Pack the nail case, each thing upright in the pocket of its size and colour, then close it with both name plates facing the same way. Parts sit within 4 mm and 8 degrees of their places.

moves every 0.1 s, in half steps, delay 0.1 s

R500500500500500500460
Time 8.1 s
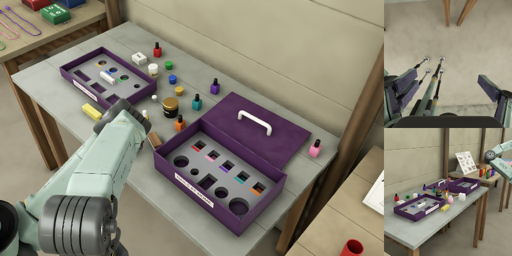C546 R468665304500600500568500426120e466645385

R502494509500500500460
R505486525500500500460
R512492548500498500460e477512535
R519506574500496500460e453516559
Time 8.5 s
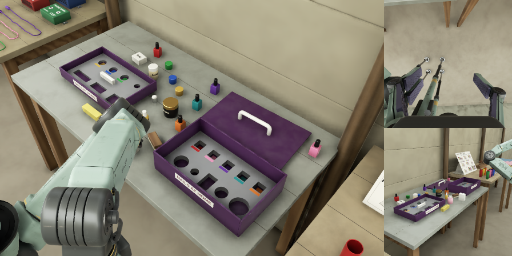C546 R469663309500600500568500427097e464646388

R521518592500496500460e430518576
R522522602500496500464e419520578
R522524602500496500500e415522570
R522526605503496500500e413522564
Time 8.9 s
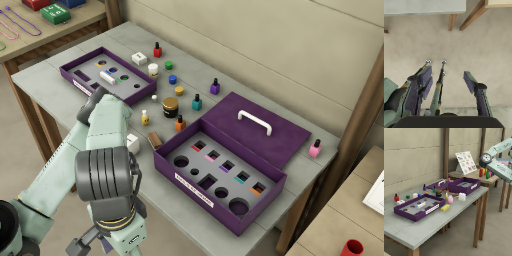C546 R473667326500600499570500429065e452649400

R518528603503496500500e412520554
R515530606502496499500e410522548
R509530603502496499500e405516540
R508530604502494499500e393500529
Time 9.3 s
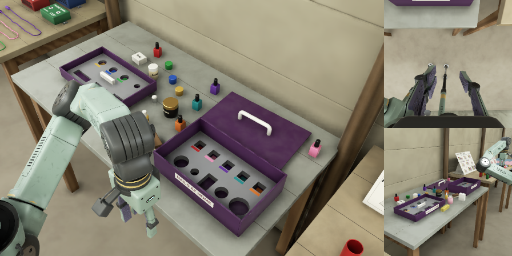C546 R477673348500600499572499430052e434654412

R503530605e382484517
R499532603500496500500e385476504
R496534606501496502500e400492504
R492534604502496499500e413500501
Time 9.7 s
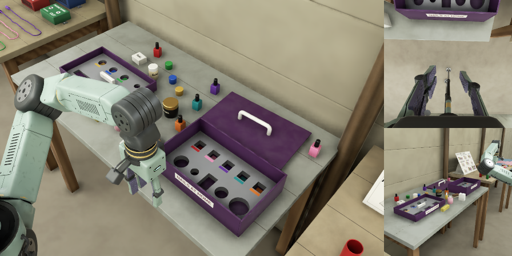C546 R477680370499600499574500433052e411653417

R488536600502496499500e425510501
R483536599502494499500e427502494
R480538599e433504492
R474538599503496500500
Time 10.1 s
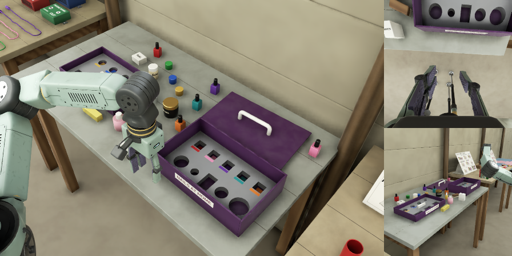C546 R474688394500600499576500435052e390654416

R471540599503496500500e450528500
R469540595502496499500e447510490
R466540595502496499500e448508489
R463538595500496500500e458520494
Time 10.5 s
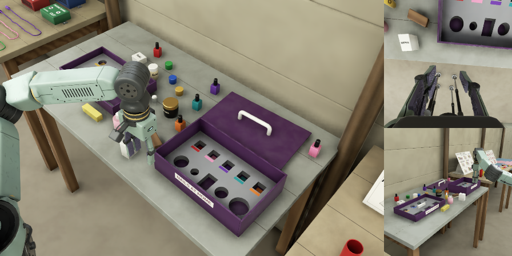C546 R468696412500600499578500437052e382658416

R462540594500496500500
R460542592503496500500e467512492
R462538585503496500500e470496486
R464536578503496500500e477502491
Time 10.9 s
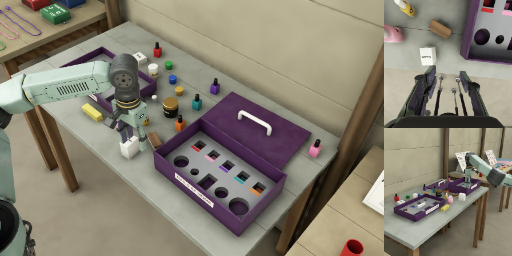C546 R460705431500600499580500439052e374662415

R471532564
R476528549500496500500
R488518529
R495510512
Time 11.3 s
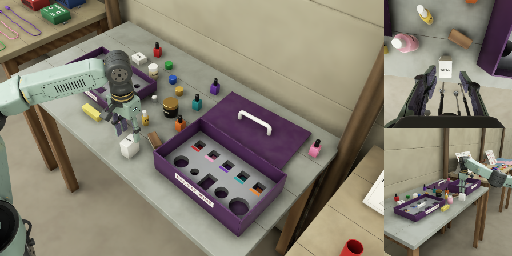C546 R454711444500600499581499442052e370664414

R500502503503500500500
hold
R502498499
hold
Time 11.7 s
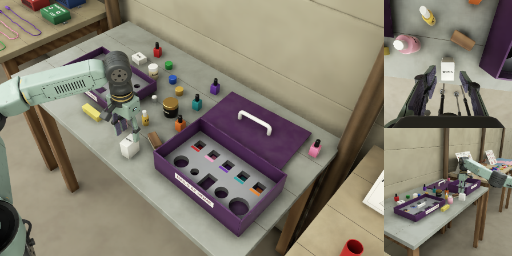C546 R454712445500600500581500442052e370665414

hold
R502498499
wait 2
R500504500
R500518500
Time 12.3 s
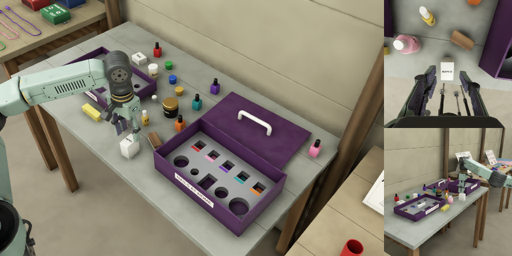C546 R454711444500600500581500442052e370665414

R497536500500500500491
R496544498
R497546500
R500536500
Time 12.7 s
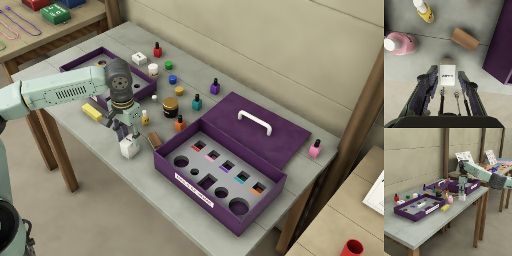C546 R453719444500600500581500442043e369668414

R500524500
R499512498
hold
R500500500
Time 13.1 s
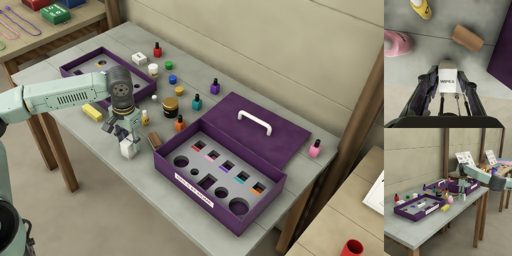C546 R453723444500600500581500442043e368671414

R500500500500500500485
hold
hold
hold
hold
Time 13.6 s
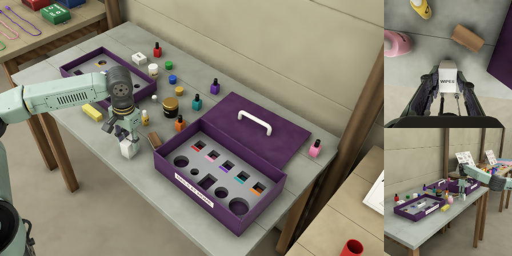C546 R453723444500600500581500442034e368671414

hold
R501500502500500500494
hold
R500500500
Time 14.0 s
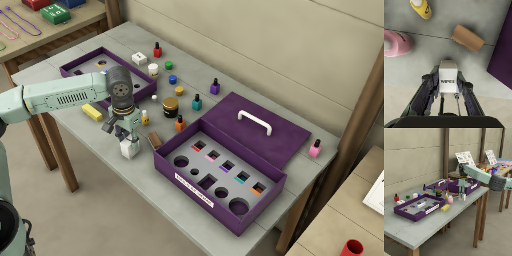C546 R453723444500600500581500442033e368671414

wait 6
R498500501
hold
hold
hold
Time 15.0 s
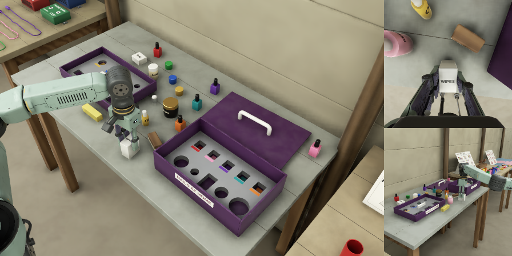C546 R453723444500600500581500442033e368671414

R507484496
R516464491500502500500
R534446481
R550438473500504500500
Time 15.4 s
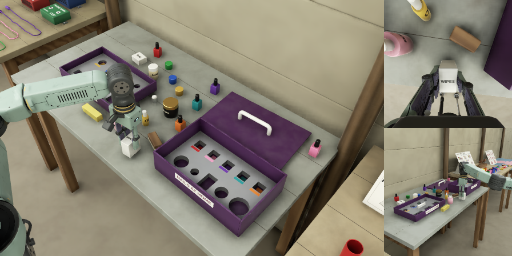C546 R455718443500600500581500441033e371667415

R562432468500504500500
R568430463500504500500
R570438461500504500500
R571448460500506500500
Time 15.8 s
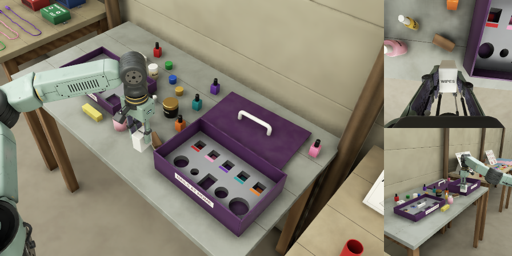C546 R467706437500600500579500439033e380661416

R580468458500506500500
R589486453500506500500
R593498449500506500500
R593504449500506497500
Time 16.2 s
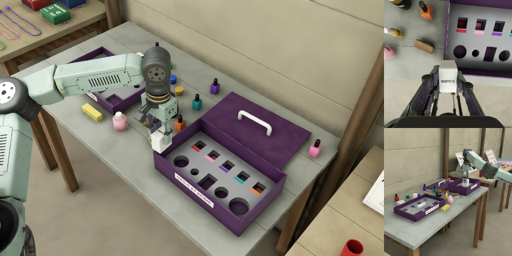C546 R486698427499600500576501436033e400656418

R592518450500506497500
R584534454500506500500e577504497
R580546458500504500500
R571548463502504499500
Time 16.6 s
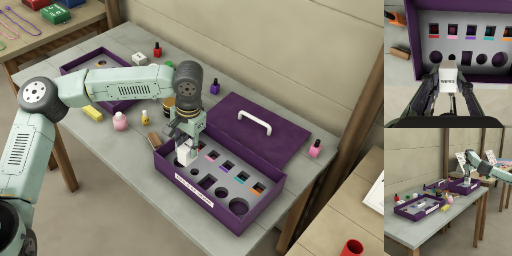C546 R504703417499600500574501432033e418657418

R556550470500504497500
R540546479
R525538486
R513528491
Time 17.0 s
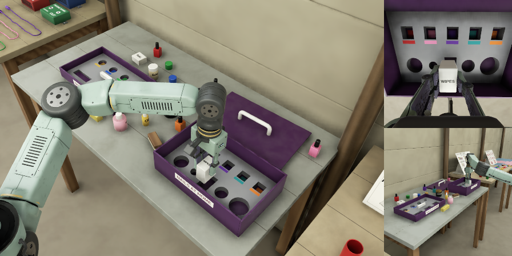C546 R514712411500600500572500431033e425660417

R505516496
R502506499500502500500
hold
hold
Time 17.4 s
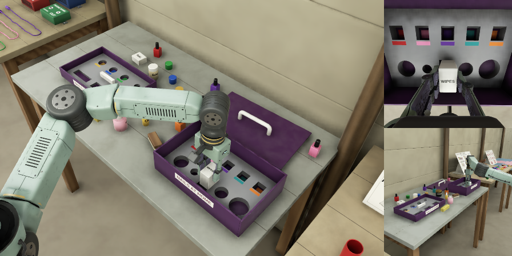C546 R516716410500600500572500431033e427662418

R498500501
R494498502
R491500502
R491502502
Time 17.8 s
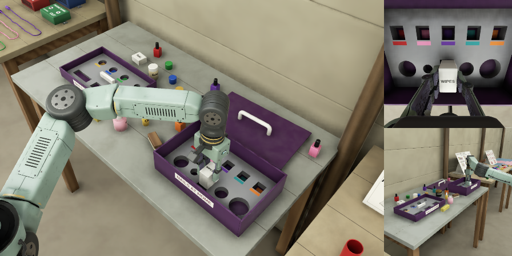C546 R515716410500600500572500430033e426662418

R496508501
R498512501
R500512500
R500512500
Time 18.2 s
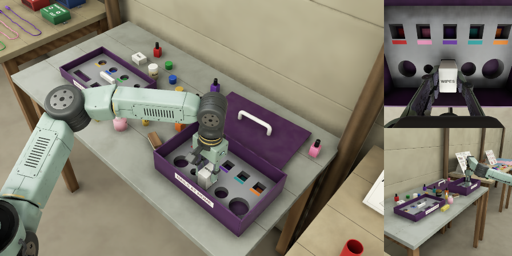C546 R515718411500600500572500430033e425663418

R500512500
R500512500
R500512500502500499500
R500512500
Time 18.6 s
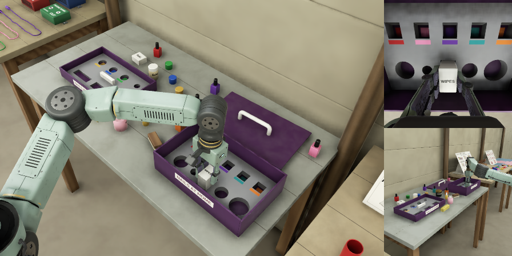C546 R515721410500600500572500430033e425664419

R500510500
hold
hold
R500502500500500500510
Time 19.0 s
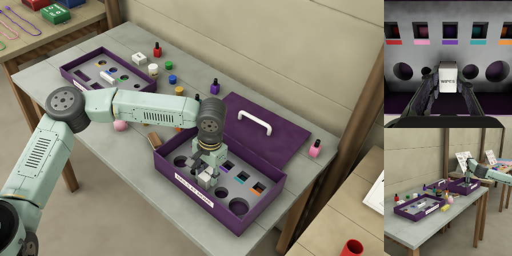C546 R515722411500600501572500430033e425665419

hold
hold
hold
hold
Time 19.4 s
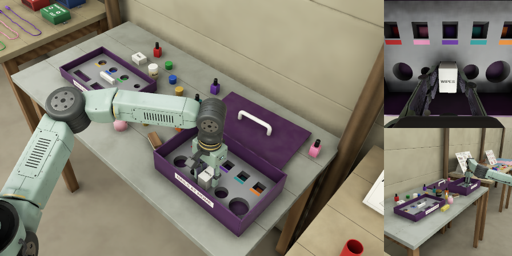C546 R515722411500600501572500430043e425665419

hold
R500478500
R498458501
R492446507
R482450516500496500521
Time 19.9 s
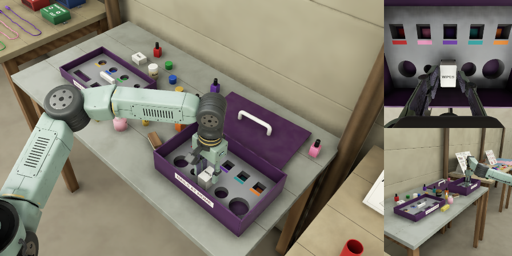C546 R514715411500600501572500430043e424662418

R459460535498492501500
R439472555500488500500
R423480566500484500500
R418484570500482500500
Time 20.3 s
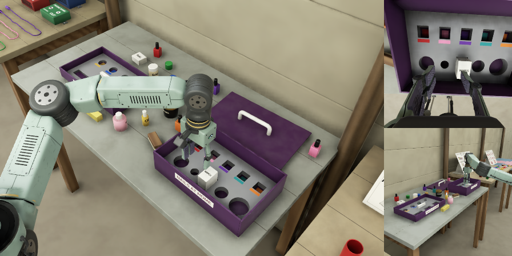C546 R505708419501600501576500435061e417659418

R418488570498482501500
R418494570498484501500
R415498573500484500500
R414500574501482502500
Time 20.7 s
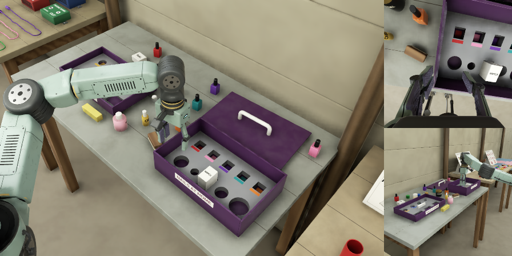C546 R487706434501600500584500445064e401659419

R417502572501482502500
R416506574498482501500
R416508574500482500500
R417510572500482500500e450502488
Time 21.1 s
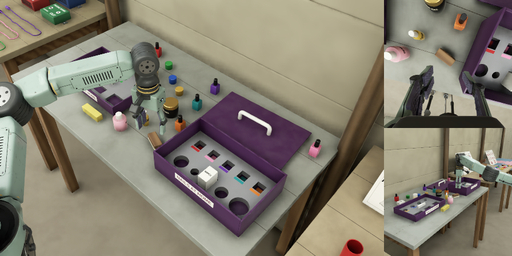C546 R467707452501600500591499458064e385661418

R418510570501484502500
R417510572501484502500
R423510566500484500500
R432510559500486500500
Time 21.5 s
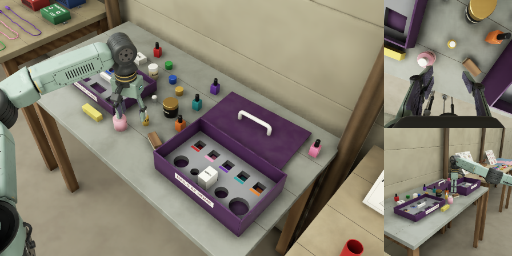C546 R450709466501600500595499469064e377663416

R445510547501488502500
R461512534501492502500
R479508518
hold
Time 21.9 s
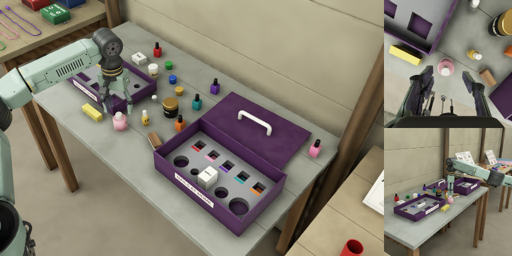C546 R442711473500600500597500475064e374664415

R500500500
hold
R500504500
R499518498
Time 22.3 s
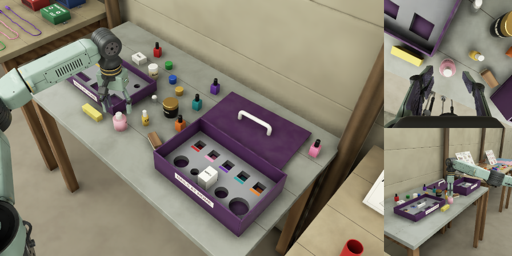C546 R441712474500600500597500475064e374664415

R499536496500498500491
R497550497
R499550498500500500500
R500540500
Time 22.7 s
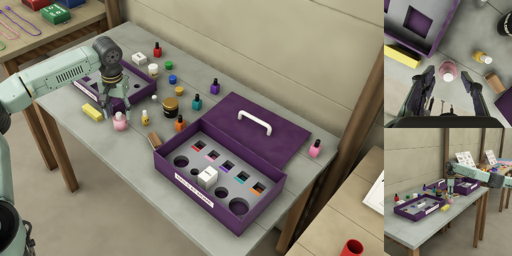C546 R441721473500600500597500476055e372668415

R500528500
R500514500
hold
hold
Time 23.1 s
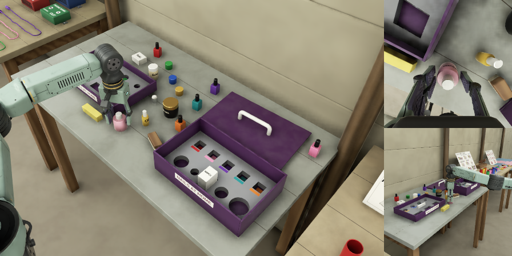C546 R441724473500600500597500475055e372670416

R500500500500500500485
hold
hold
hold
hold
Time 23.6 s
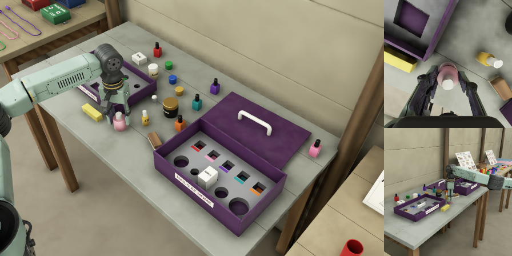C546 R441724473500600500597500475045e372670416

hold
R500500500500500500495
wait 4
R508484493500496500500
R518468484500490500500
R539458469500482500500
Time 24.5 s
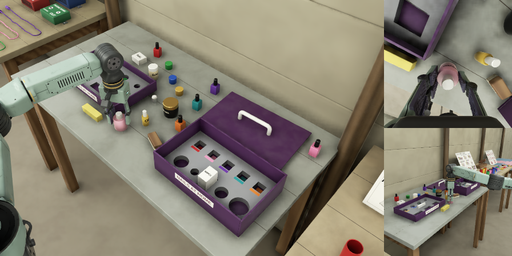C546 R442723472500600500597500477044e372670416

R554456456500474500500
R568456447500468500500
R572456443500466500500
R575458440500464500500
